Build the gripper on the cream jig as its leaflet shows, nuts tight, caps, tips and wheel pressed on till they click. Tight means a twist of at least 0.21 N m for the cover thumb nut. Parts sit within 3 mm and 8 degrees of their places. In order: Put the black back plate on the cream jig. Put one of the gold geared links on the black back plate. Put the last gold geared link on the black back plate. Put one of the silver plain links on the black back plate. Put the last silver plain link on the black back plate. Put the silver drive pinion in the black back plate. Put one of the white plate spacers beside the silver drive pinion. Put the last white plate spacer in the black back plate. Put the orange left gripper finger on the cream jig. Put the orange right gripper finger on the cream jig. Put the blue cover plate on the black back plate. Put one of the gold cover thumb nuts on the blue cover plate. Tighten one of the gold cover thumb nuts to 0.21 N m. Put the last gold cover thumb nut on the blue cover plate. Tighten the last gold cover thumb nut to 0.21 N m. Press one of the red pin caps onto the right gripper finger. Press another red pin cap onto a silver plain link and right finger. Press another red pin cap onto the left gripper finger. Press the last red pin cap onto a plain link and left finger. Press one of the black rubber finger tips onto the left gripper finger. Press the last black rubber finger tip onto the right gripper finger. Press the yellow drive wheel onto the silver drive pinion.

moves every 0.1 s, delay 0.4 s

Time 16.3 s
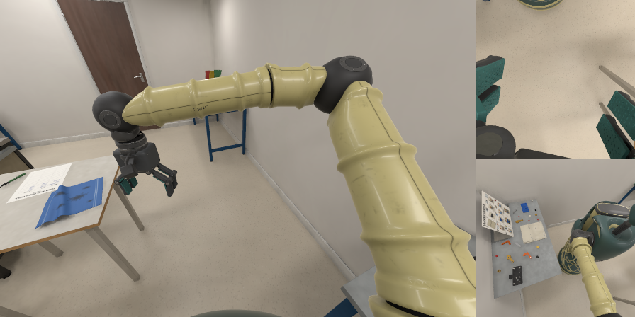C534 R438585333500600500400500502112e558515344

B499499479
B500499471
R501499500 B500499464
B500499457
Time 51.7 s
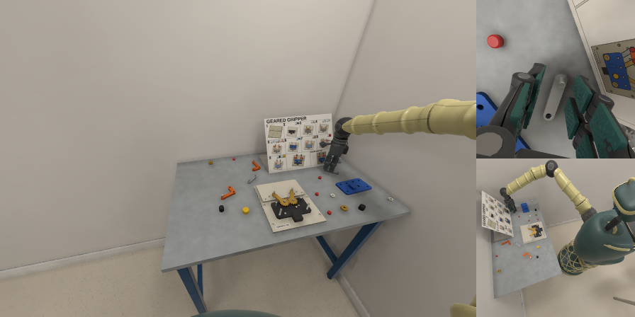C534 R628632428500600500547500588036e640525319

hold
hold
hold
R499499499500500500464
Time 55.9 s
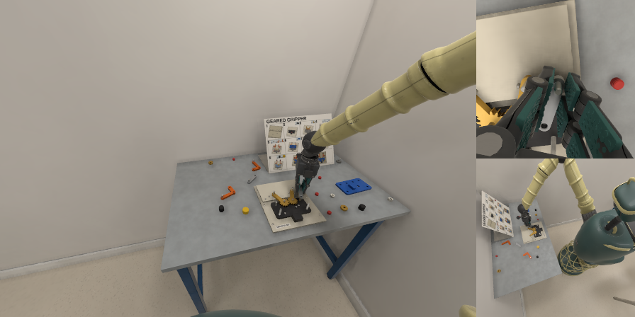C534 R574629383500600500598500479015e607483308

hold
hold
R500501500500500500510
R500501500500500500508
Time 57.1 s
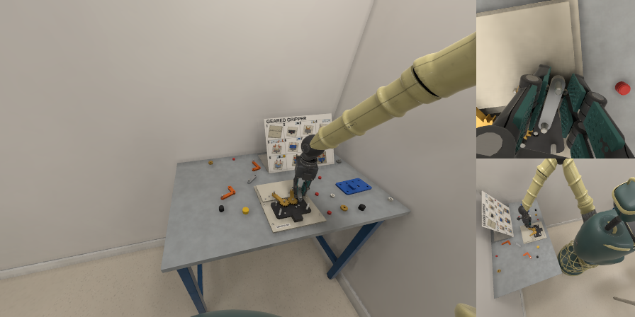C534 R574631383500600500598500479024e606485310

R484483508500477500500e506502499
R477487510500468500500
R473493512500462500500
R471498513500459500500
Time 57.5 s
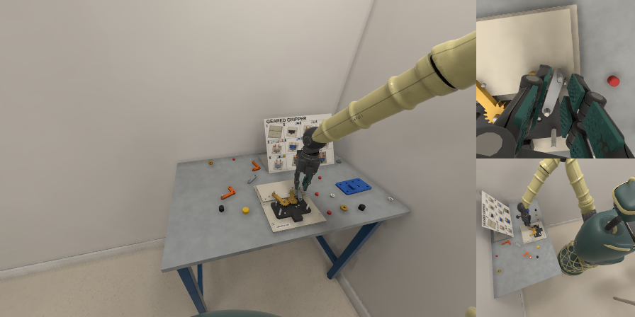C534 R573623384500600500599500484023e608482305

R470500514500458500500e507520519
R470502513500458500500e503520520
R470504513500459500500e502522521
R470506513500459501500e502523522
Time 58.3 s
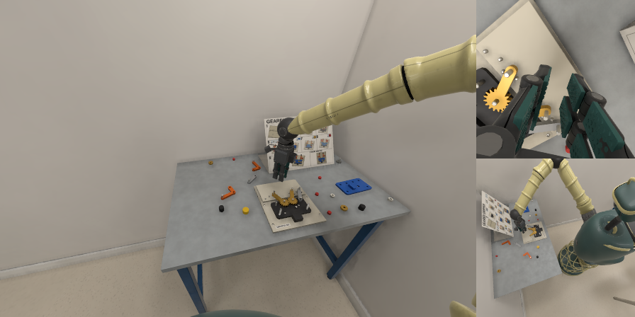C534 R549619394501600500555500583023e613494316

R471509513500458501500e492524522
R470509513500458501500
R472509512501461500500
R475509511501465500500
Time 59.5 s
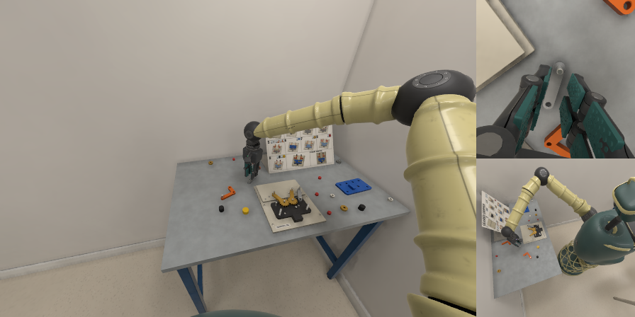C534 R518629407500600499420500560023e604521340

R495501494
R495505494
R497511497
R499516499
R500515500
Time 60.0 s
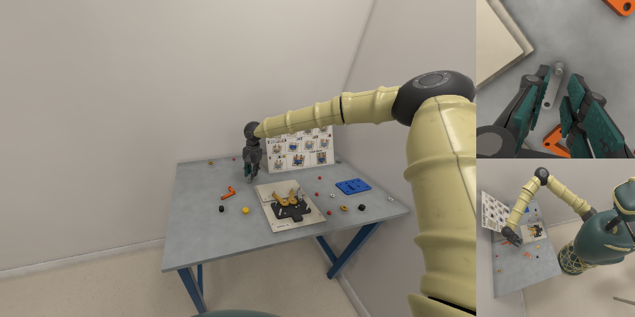C534 R518629407500600500420500560023e605521340

R500512499e496503503
R500508499
R499505500
hold
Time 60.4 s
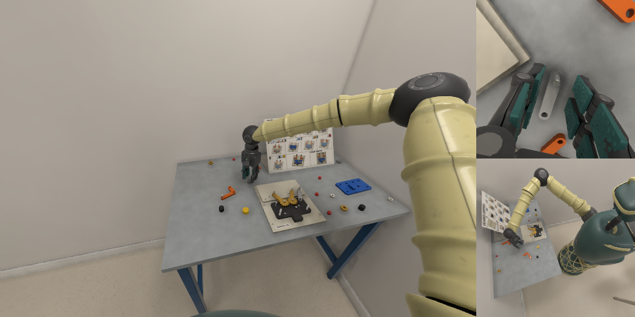C534 R516633405500600500420500560036e604522341

hold
hold
R500499499500500500464
hold
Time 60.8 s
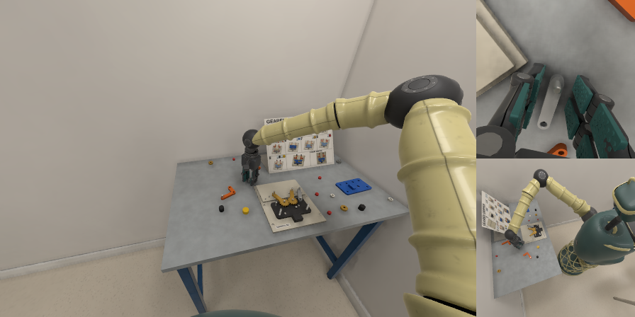C534 R516637405500600500420500560036e603523342

R500500500
hold
hold
R500497500
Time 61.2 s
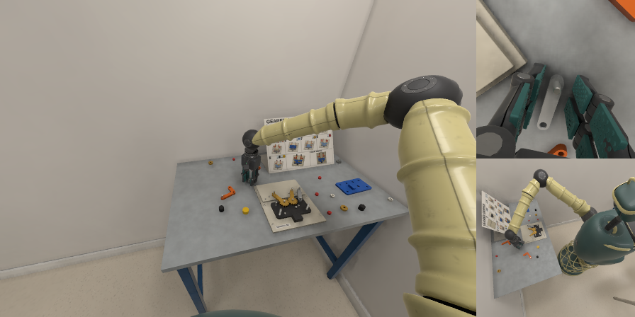C534 R516637405500600500420500560030e603523342

R500492499500502500500
R502485495500507500500
R504479491500514500500
R508475486500524500500
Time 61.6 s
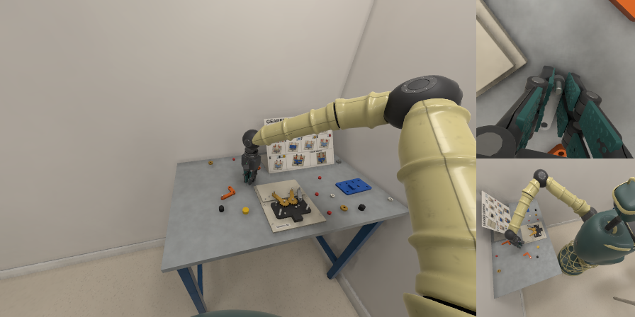C534 R516637405500600500420500560015e603523342

R511476481499532500500
R512480478499535500500e503470479
R512485478499536500500e500469479
R512487478499537499500
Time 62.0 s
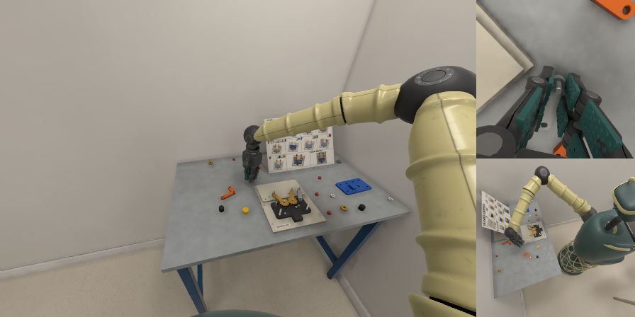C534 R518630403500600501431499572015e604519339

R513489478499538499500
R513492478500537500500
R512496478500537500500e496475479
R512503478499537500500e490476482
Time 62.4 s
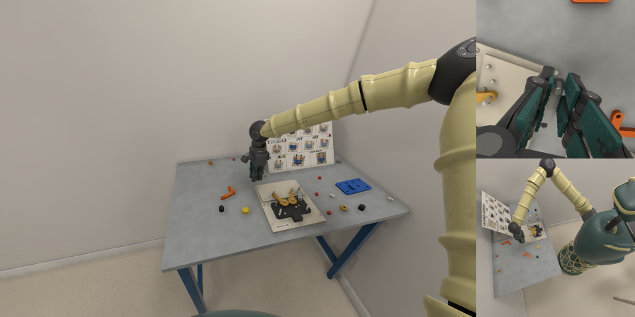C534 R524622393500600500477500597015e606506330

R512508478499536500500
R511512480500533500500
R510513483500529499500
R507510488499521499500
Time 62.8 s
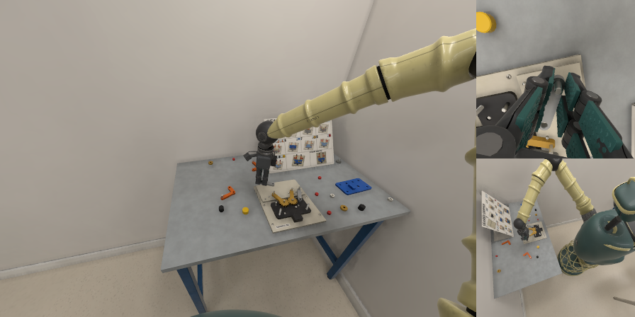C534 R529619384500600500534500594015e605495320

R504507492500513500500
R502504496500507500500
hold
hold
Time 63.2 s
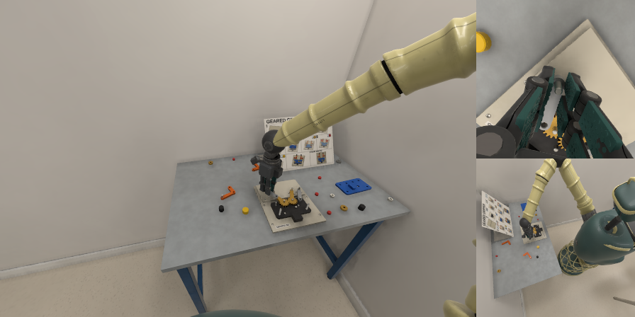C534 R534625376500600500573500568015e600487315

hold
hold
hold
R500500500
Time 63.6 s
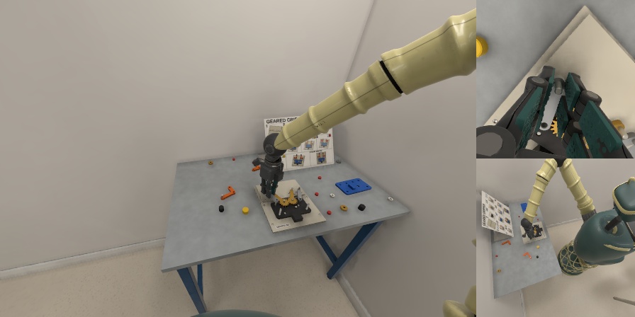C534 R535626374500600500579500561015e598485314

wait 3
R500501499
R500502499
R500504499
R499506500e495501503
R499508500e494501504
R500510499
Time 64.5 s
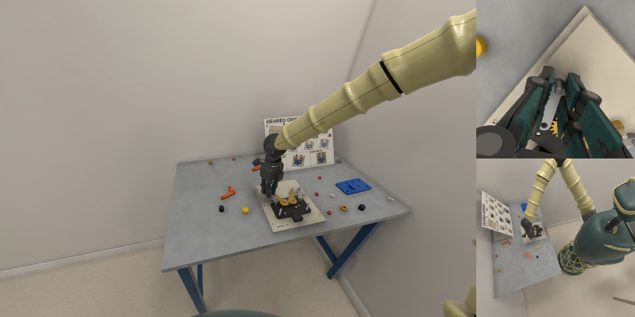C534 R535626374500600500579500562015e598485314

R500510500
R500508500
R500505500
hold
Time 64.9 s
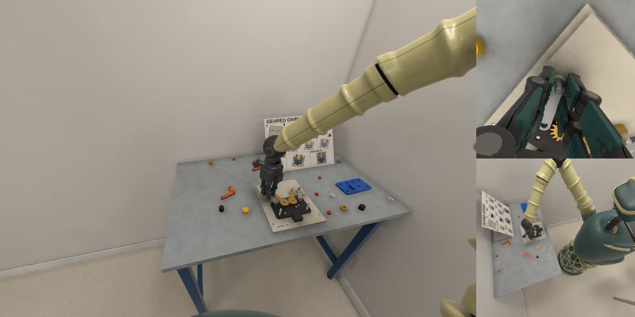C534 R535629374500600500579500562015e597486316

hold
R500501499500500500510
R500501499500500500508
hold
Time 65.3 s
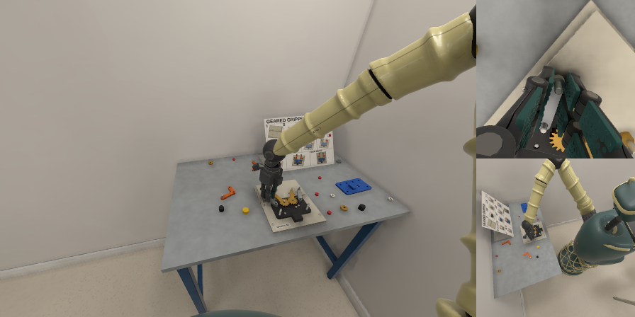C534 R535632374500600500579500562015e596487318

hold
R500492501
R500477501
R504469501500499500500
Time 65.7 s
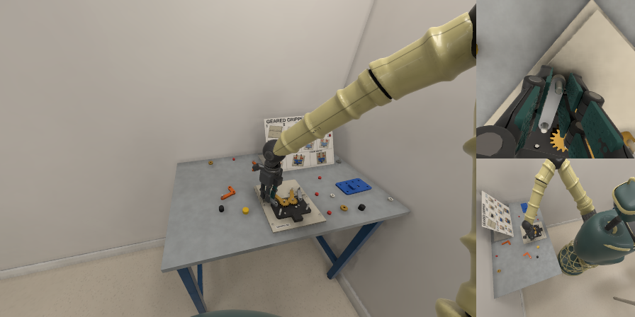C534 R535632374500600500579500562025e596487318

R511472502500497500500e518493483
R524481506500494500500e526499485
R538488510500490500500e537507486
R547492512499488499500e541513487
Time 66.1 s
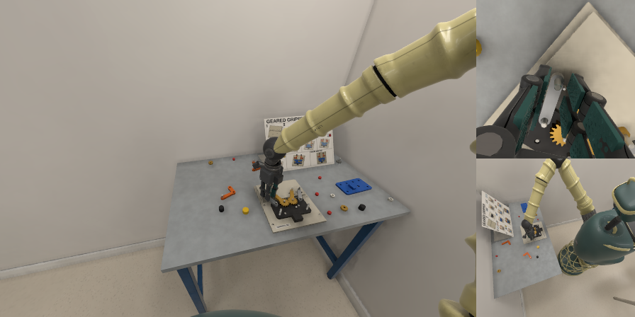C534 R535628374500600500579500562023e598486315

R550495512498487498500e537515490
R550497514497487497500e531515493
R550498514497487496500e526514494
R551497515497486495500
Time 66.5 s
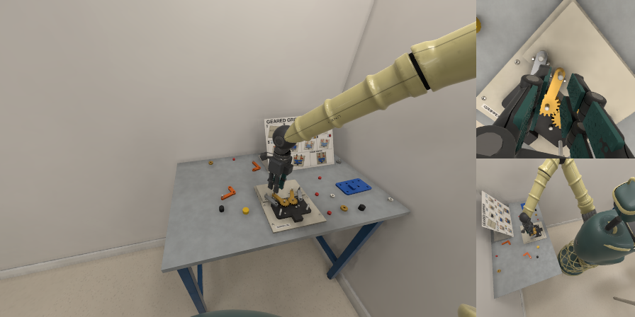C534 R546619377500600500573500569023e610485308

R551497515497486495500
R550497517498487495500
R548498519498487495500
R547498521498486494500e509509501
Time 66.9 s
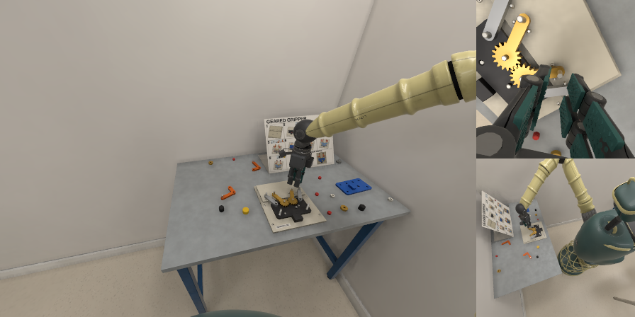C534 R568617383504600497558500582023e625492304

R546498524499486494500e505508504
R544497528499487494500
R543498531499487494500
R541499533499487495500
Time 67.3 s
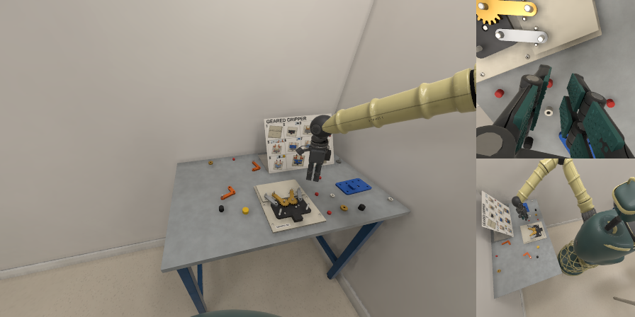C534 R589616390510599495540501592023e634499302

R539499536500486495500
R537499537501486494500
R536499538501487495500
R535499538501487496500
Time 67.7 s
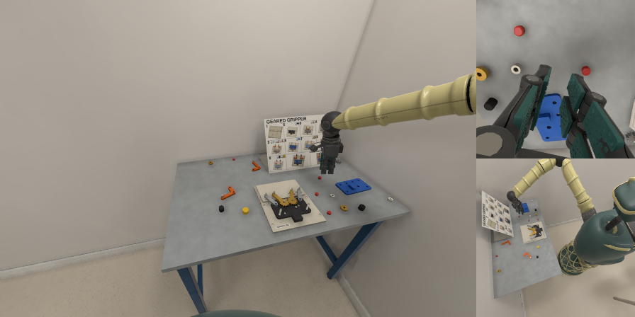C534 R609615402519598495521501598023e637504305

R536500538501486498500e498518516
R537500539501486499500
R536500539501486499500
R535501539501486499500
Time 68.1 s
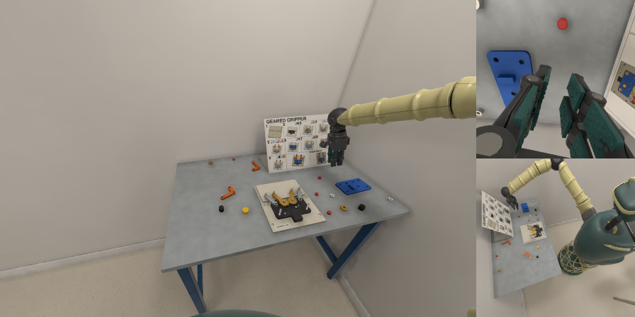C534 R626614418526597499501501600023e637511311

R535503539502487499500
R530510534502489499500
R522522525501491499500
R514526517501494499500
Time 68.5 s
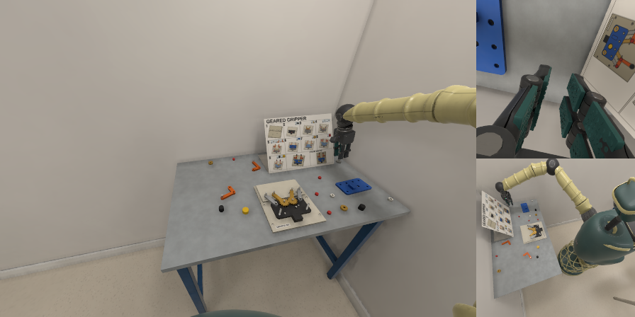C534 R642614435526596504480501598023e637521318

R508520512501496499500
R503511507
R500503503
R498500500501499500500
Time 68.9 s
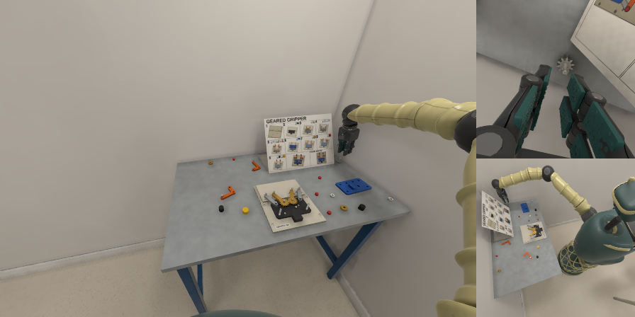C534 R655619449525596509464501593023e636534327

R499499500
hold
hold
R498505500500500500505
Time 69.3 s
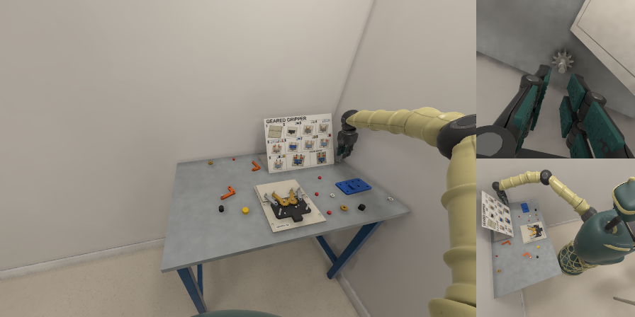C534 R658626452525596510461501592023e635539330

R497510500
R498512500
R499509501
R499505500
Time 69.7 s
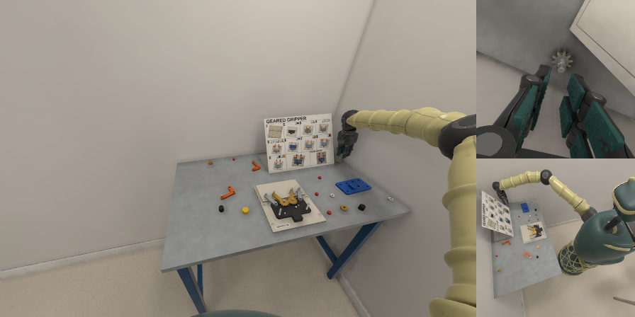C534 R658626452525596511460500592023e635539330

R499503500
hold
hold
R499500499
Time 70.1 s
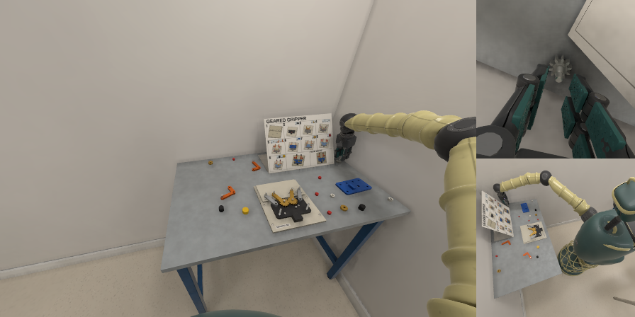C534 R657630452525596511460500592028e635541331

hold
R499499500500500500472
hold
hold
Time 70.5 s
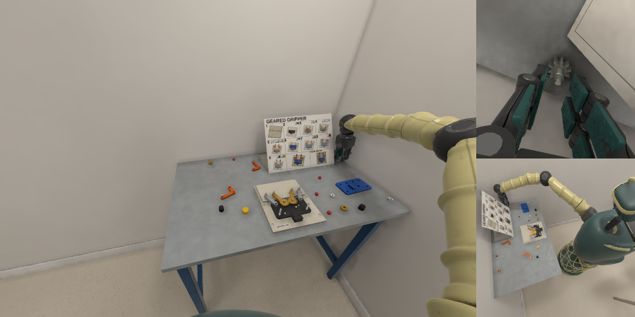C534 R657631453525596511460500592028e635542331

hold
R500499499
R500497499
R499492499
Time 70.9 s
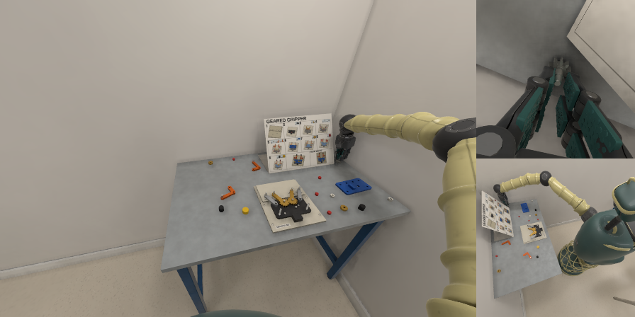C534 R657631453525596511460500592007e635542331

R496483497500502499500
R494473494500503499500e498480493
R489462488500505500500e499471488
R484458482500508500500
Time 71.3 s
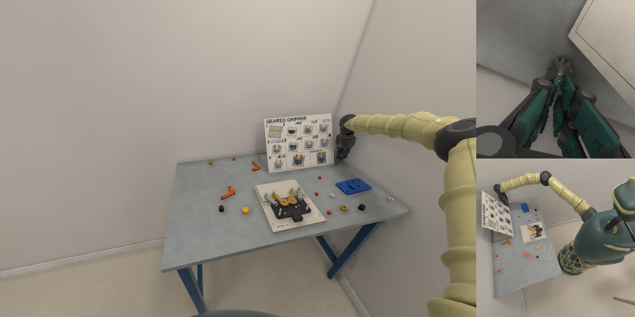C534 R657631452525596511460500592007e635542331

R478468473500512500500
R471484464499515501500
R467494460499517501500
R465497459499518500500
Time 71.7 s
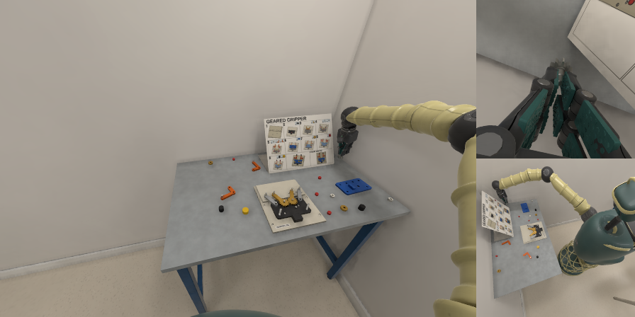C534 R654618448526596510466500594007e635534327

R464499458499519500500e496473484
R464499458499519501500
R464499458499519501500
R465500458498519501500
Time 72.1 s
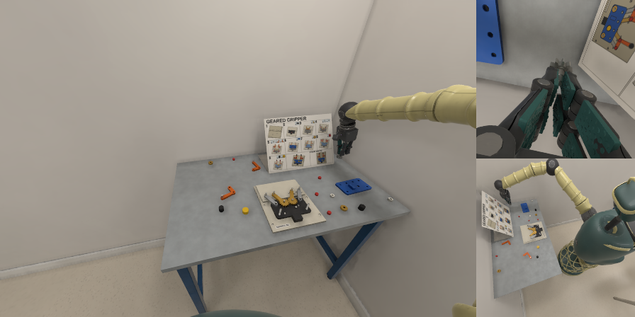C534 R642612433528596505488499599007e637520318

R464500459498519501500
R462500460499518500500e491479489
R461500461499518500500e489479490
R461500462499519501500e489482492
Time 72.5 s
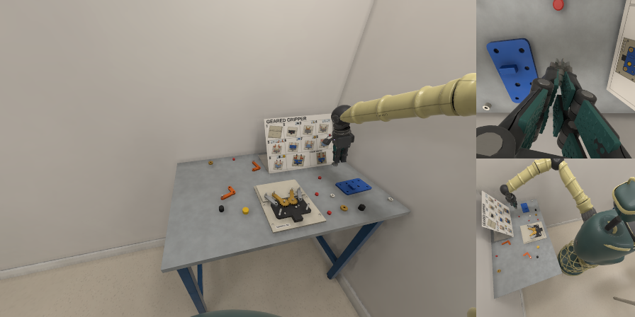C534 R627612415528596497516499599007e637509310

R460501463499519501500
R459502464499519501500
R457502465499519500500
R457501466499519500500
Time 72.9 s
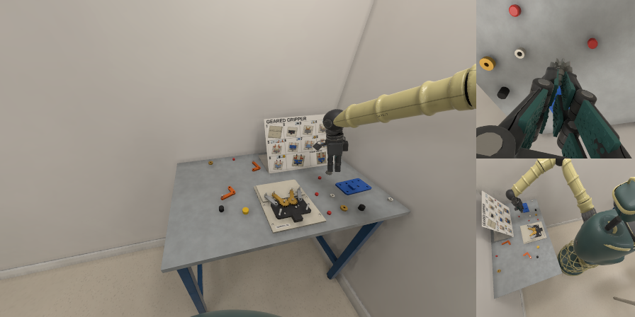C534 R612612397526596489542499591007e633500305

R457502466499518501500e482484497
R457503467500518501500
R456504467500519501500
R457506468499518501500
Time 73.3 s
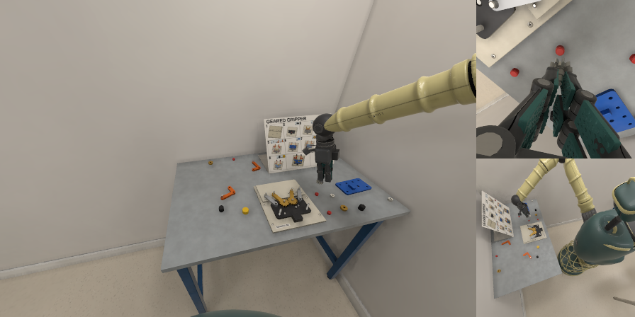C534 R594613381522596482566499575007e628492302

R465514474499515501500
R473521480499512501500
R481520486499508501500
R488514491500505500500
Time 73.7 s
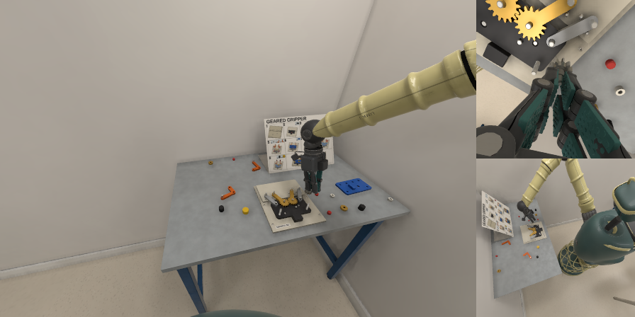C534 R576614367516596478584499555007e620485300

R493507495
R497502498500501500500
hold
hold
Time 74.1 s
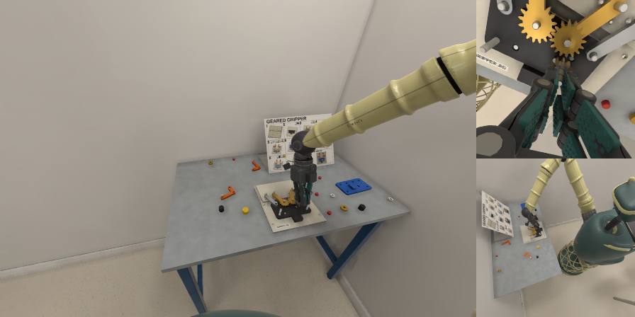C534 R566622359512596475591500541007e613484304

R500501501
R499502501500499500500
R499504501
R500506500
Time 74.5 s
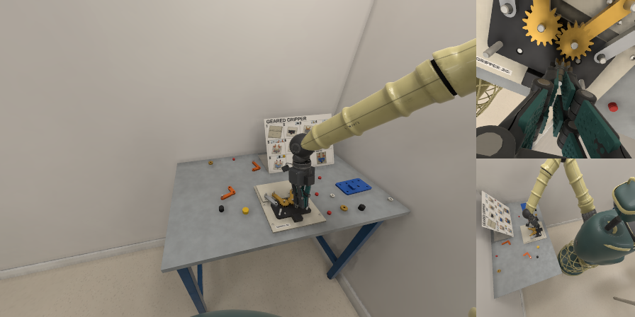C534 R565623358511596474592500539007e612484305

R500508500
R500508500e497501504
R500505500
hold
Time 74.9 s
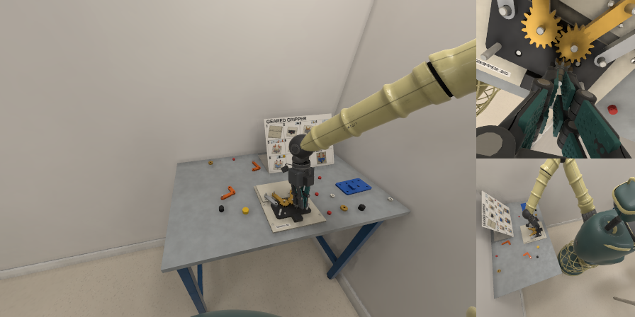C534 R565625358511596474592500540007e612485306

hold
R500501500500500500529
hold
hold
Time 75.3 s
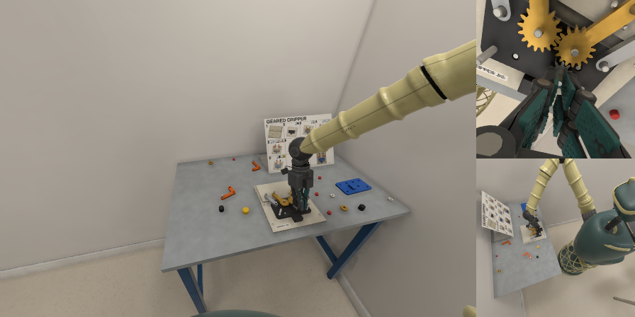C534 R565627358511596475592500540007e611486308

hold
hold
hold
R500494500
